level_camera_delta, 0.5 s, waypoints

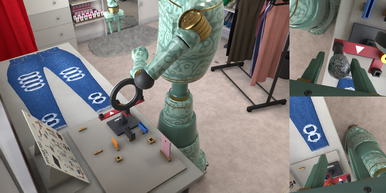R -199 684 1559, 0 100 0, 89 0 46, 41. L -43 903 1261, -1 100 -1, -81 -1 -58, 49. Base. Camera 1144, -1 61 79, 100 2 0

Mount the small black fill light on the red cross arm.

R499500500 L500450500500500500500 B500500500
